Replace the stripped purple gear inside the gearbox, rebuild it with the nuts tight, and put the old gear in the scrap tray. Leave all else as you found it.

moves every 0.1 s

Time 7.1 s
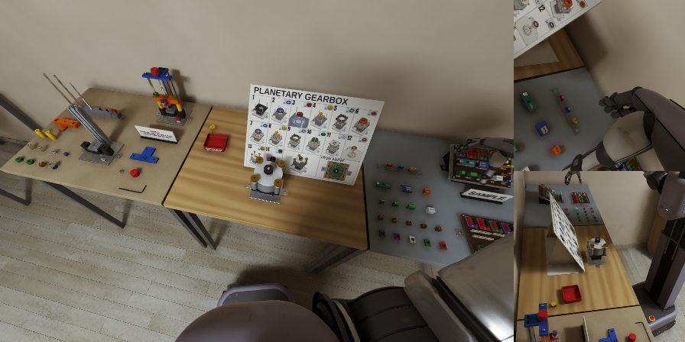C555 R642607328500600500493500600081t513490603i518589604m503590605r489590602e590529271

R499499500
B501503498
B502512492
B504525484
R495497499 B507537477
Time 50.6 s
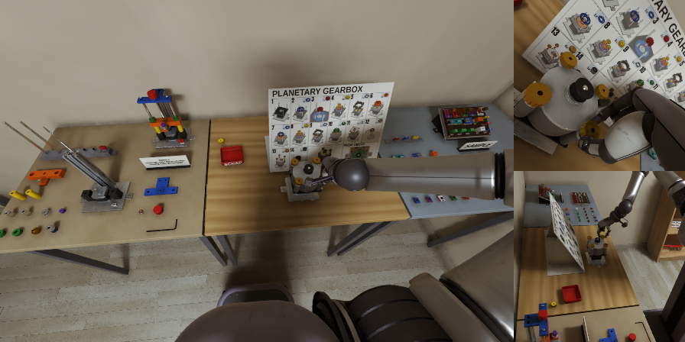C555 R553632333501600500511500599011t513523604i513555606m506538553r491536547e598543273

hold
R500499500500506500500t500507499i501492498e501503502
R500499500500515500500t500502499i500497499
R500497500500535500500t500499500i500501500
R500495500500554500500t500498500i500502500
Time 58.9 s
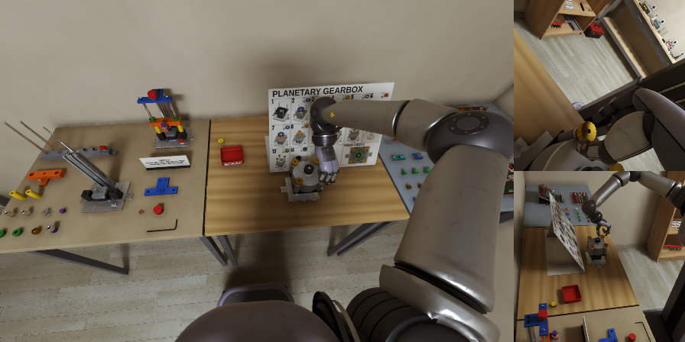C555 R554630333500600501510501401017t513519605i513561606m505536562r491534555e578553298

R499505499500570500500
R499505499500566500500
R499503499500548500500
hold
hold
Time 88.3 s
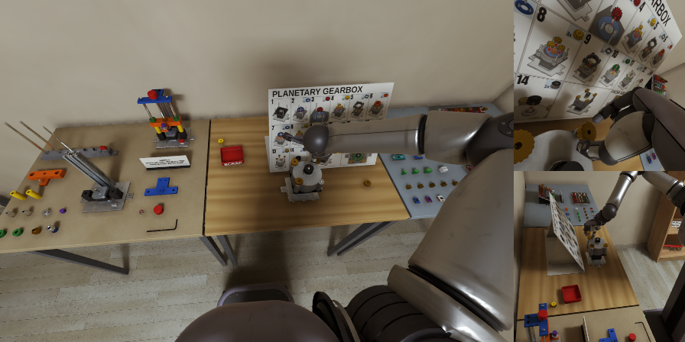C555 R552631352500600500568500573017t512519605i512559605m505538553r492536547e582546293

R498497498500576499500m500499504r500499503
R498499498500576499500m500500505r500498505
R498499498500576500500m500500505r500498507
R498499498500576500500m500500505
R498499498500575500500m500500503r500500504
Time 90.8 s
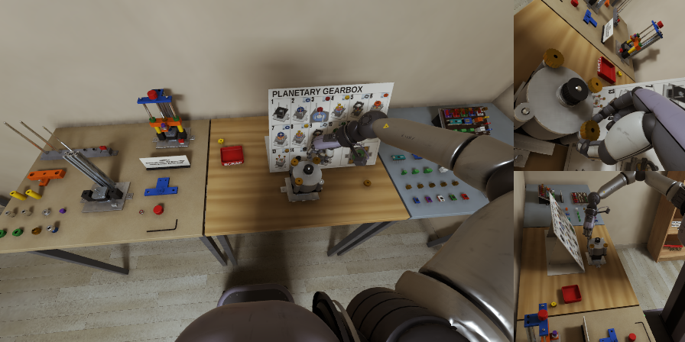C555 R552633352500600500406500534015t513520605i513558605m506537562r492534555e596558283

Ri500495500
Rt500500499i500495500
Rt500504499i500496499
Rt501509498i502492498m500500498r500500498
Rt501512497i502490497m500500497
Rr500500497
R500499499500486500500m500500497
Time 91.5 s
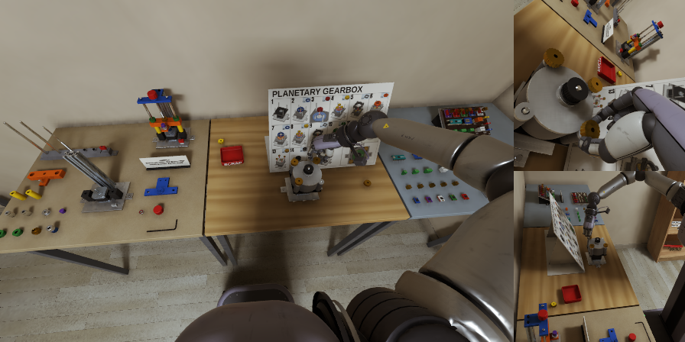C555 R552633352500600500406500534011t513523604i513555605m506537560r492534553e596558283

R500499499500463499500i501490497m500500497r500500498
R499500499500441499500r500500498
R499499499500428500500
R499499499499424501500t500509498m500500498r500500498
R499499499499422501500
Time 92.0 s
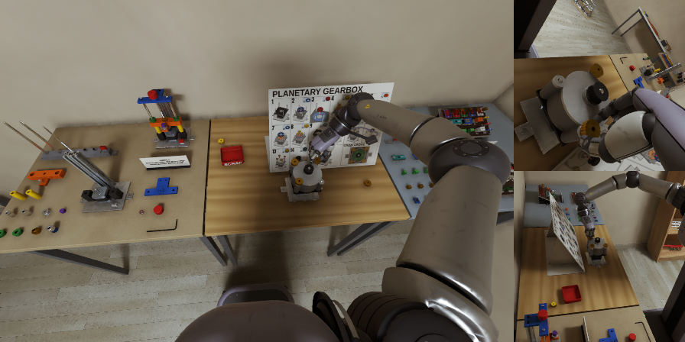C555 R552633352501600501414501449010t513524604i512556605m506537556r492534550e584563296

R499499499499422500500m500500498r500500498
R499499499499422500500m500500498r500501498
R499499499499422499500
R499499499499422499500
R499498499499422499500
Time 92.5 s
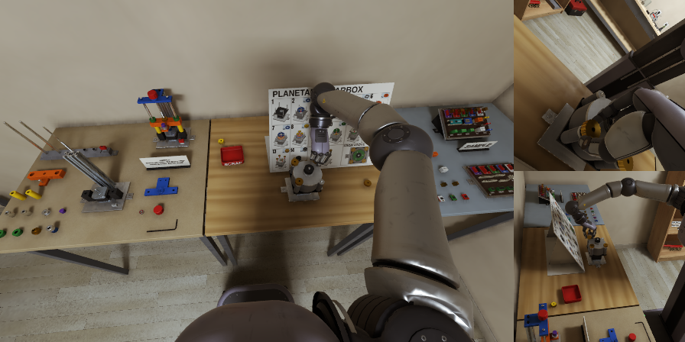C555 R552633352500600501509501400011t513523604i512556605m506537554r492535548e564566307

R500498499499422500500t499509498m500501499r500501499
R500499499499422500500
R500499499499422500500
R500499499500423499500
R499499500500423499500
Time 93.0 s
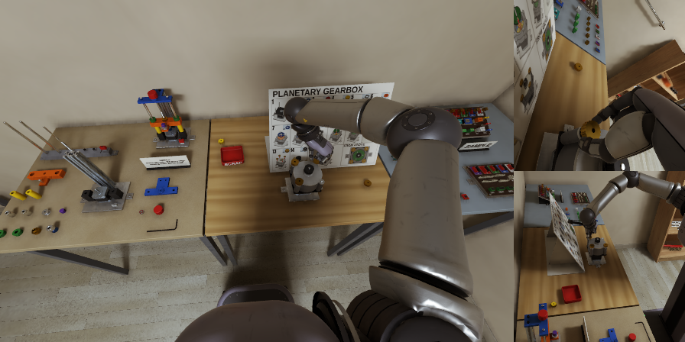C555 R552633352500600500594500465012t512522605i513555605m506538553r492536547e566556305

R499499500500422500500
R499499499499422500500
R499499499499422500500
R499499499500422500500t502511497
R498499499500422500500
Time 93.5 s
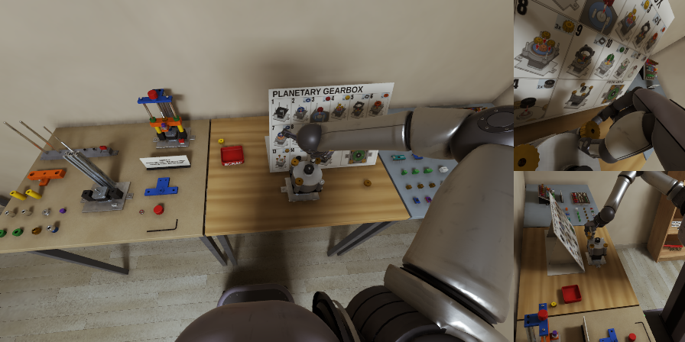C555 R552633352500600500580500561012t512522605i513554605m506538553r492536547e580547295

R498499499500422500500
R498498499501436500500e537503464
R498498499501460500500
hold
R499499500501494500500
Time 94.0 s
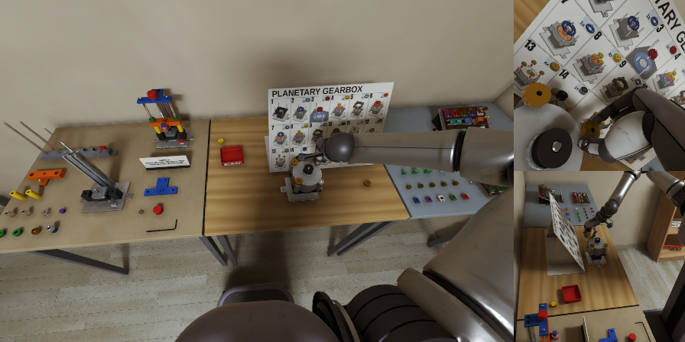C555 R552632352500600500513500599011t514523604i513555605m506538553r492536547e592547283

hold
hold
Rt499511497
R499499500500501499500t499508498i501492498
R499499499500506499500t500503500i501497500
R499498499500514500500t500499500i500501500
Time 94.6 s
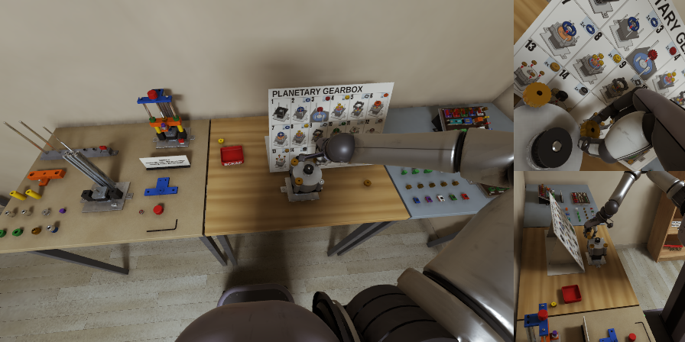C555 R552632352500600500513500599012t513522604i512555605m506538553r492536547e593547283

R499496500500534500500t500498500i500502500
R499494500500554500500t501497500i500503500
R499493500500568500500
R498494499500574500500t501498500i500502500e457502536
R499496499500575500500e457509534
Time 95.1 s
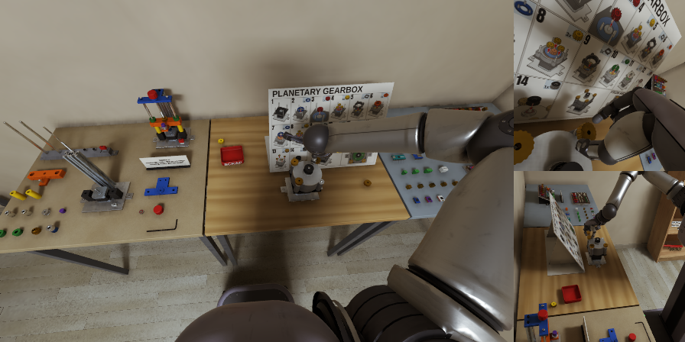C555 R552631352500600500576500565017t514519605i513559606m506538553r492536547e581545293

R499497498500576499500m500499503r500499503e459515531
R498498498500576499500t499500500i500501500m500498506r500499504
R497499497500576499500m500498506r500499504
R497499497500575500500m500499506r500499505
R498499498500575500500r500499504
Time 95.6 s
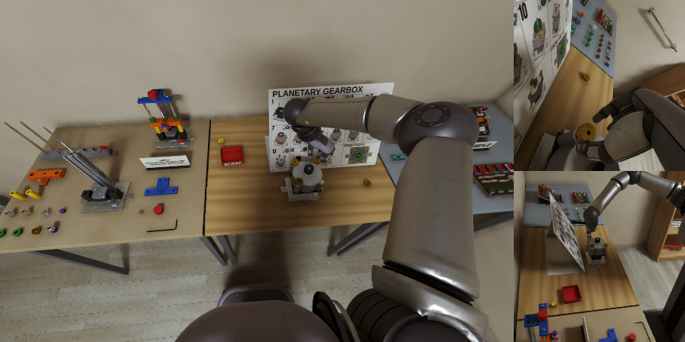C555 R552630352500600500592500462017t513518605i513560605m506536559r492534552e566553304

R498499499500576500500m499501503
R499499499500576500500r500500502
R499499499500576500500
R499499499500576500500m500500501
R500499499500576500500
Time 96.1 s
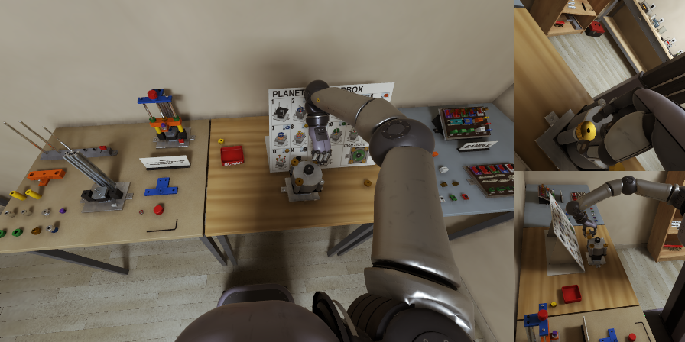C555 R552630351500600500508500400018t513518605i513560606m505537562r492534555e563564307

R500498499500576500500
R500498499500576500500
R499498499500576500500
R499500499500576500500
R498501499500576501500
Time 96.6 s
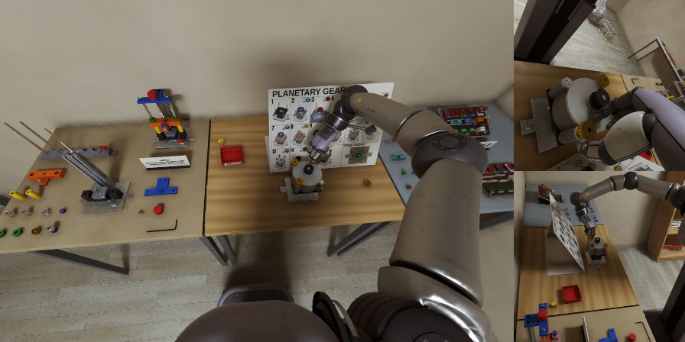C555 R552631352501600500415501447017t513518605i513560606m505536562r492534555e581563298

R498504498501576501500
R498505498501572501500
R497503498501552502500
hold
hold
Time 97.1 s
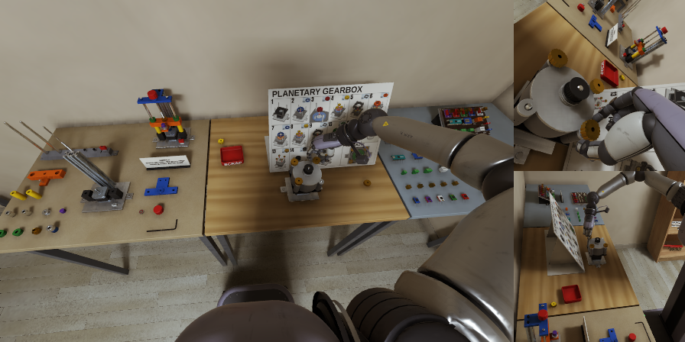C555 R552632352500600500405500531017t513518605i513560606m505536562r492534555e596559283

hold
hold
hold
Rt500506500i500494500
hold
Ri500494500
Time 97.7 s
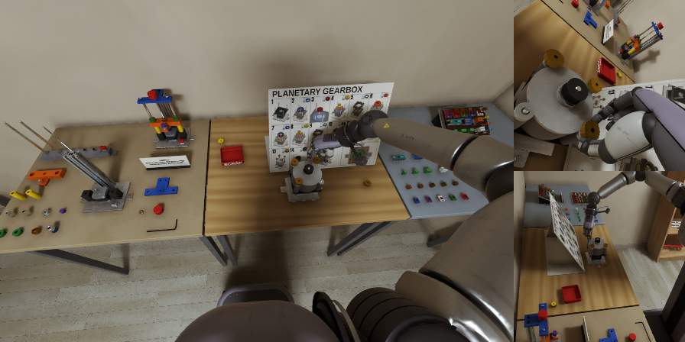C555 R552632352500600500406500533013t513521605i513557606m505536562r492534555e597559283

Rt500500499i500496500
Rt500505499i501495499m500500499
Rt500509497i501491497m500500498r500500498
Rt501512497i502489496m500500497
Rr500500497
R500499499500487499500m500500497
R500499499500463499500r500500498
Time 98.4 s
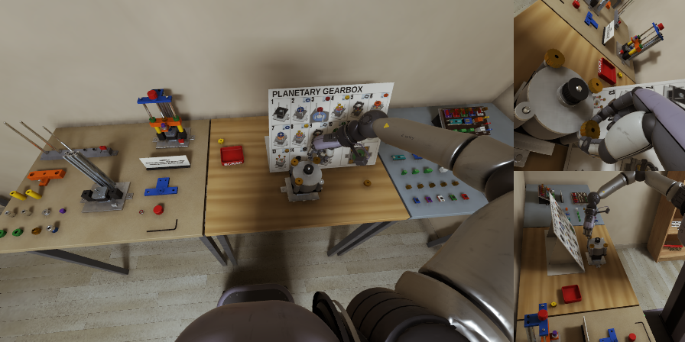C555 R552633352500600500405500533011t513522604i513555605m505536560r492534553e596559283

R500499499500441499500t500507499i500492499m500500497r500500498
R499499500500429500500t500504500i500493499r500500498
R499499499499424501500m500500498r500500498
R498499499499422501500t499505499i502490498m500501498r500501498
R499499499499422500500t499506498i502489497
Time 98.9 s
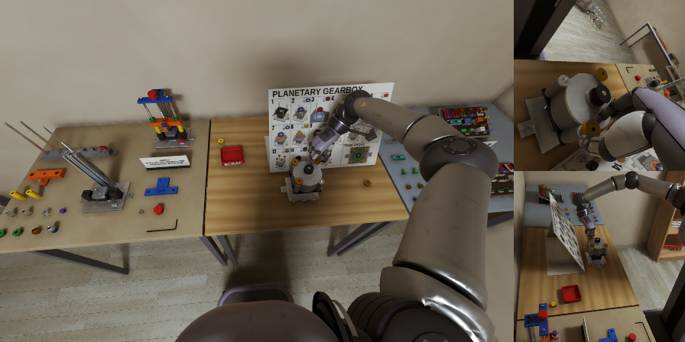C555 R552632352501600501420501440011t514523605i512557606m505537556r492534550e579565299

R499499499499422500500t499507498i502488497m500501498r500501498
R499499498499422499500t499509498
R500499499499422499500i502488497m500500498r500501498
R500499499499422499500
R500499499499422499500
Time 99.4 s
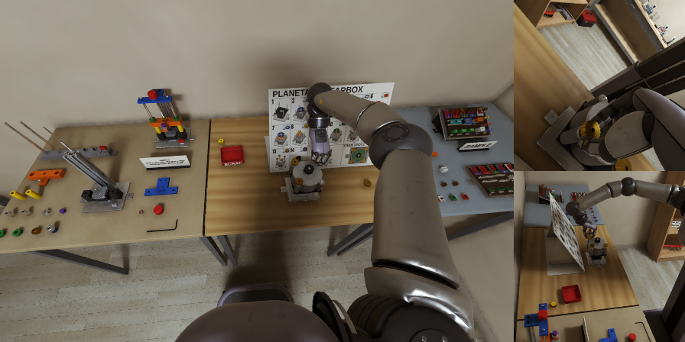C555 R552632351500600501520500402011t513523605i513555606m505538553r492536547e563565307

R499499500499422499500
R500499500499422500500
R500499500499423500500
R499499500500423500500
R499499500500423500500
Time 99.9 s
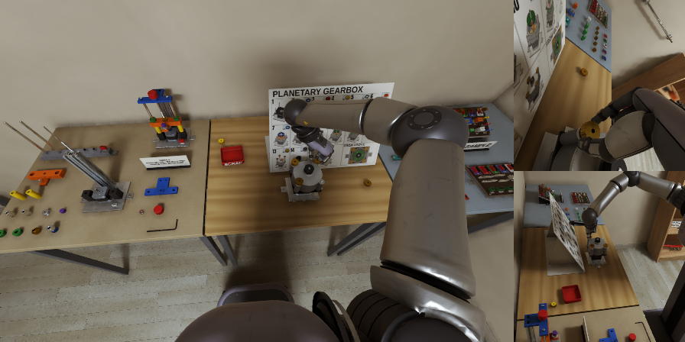C555 R553632352500600500594500465011t512522605i513555606m505537553r492536547e568553304

R499499499500422500500
R499499499500422500500
R498499499500422499500
R498499499500422499500t501512497i501491497
R498499499500422499500
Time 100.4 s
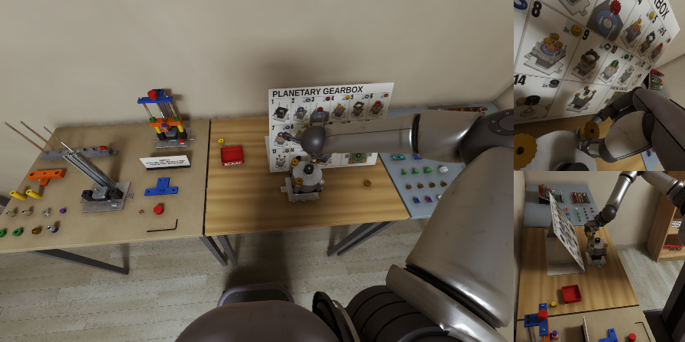C555 R552632352500600500564500577012t513521605i513554605m505537553r492536547e584546292

R498499498500436500500
R499499499501459500500
hold
R499499500
hold
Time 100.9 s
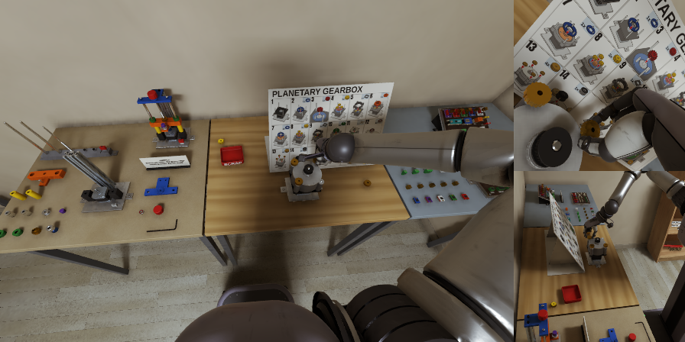C555 R552632352500600500511500599011t513523605i513556605m505537553r492536547e593546283

hold
R499499500500506500500t500508498i501492498
R499499500500515500500t500503499i501497499
R499497500500535500500t500499500i500501500
R500494500500554500500t500498500i500502500
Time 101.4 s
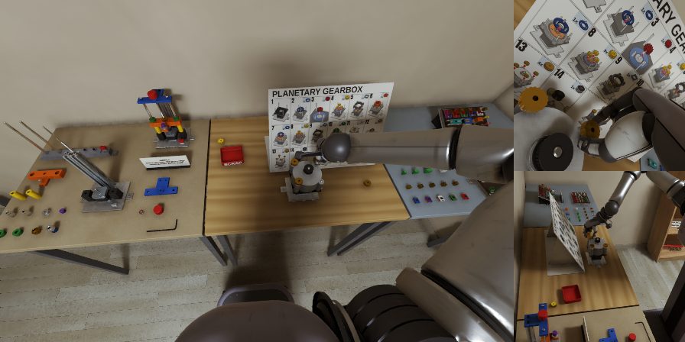C555 R552632352500600500527500596013t513522605i513556605m505537553r492536547e590546285

R500492500500568500500t501497500i500503500e463498533
R499493499500574499500t501497500i500504500
R498495498500576499500
R498497498500576499500m500500501r500500501
R497498498500576500500m500499505r500499504
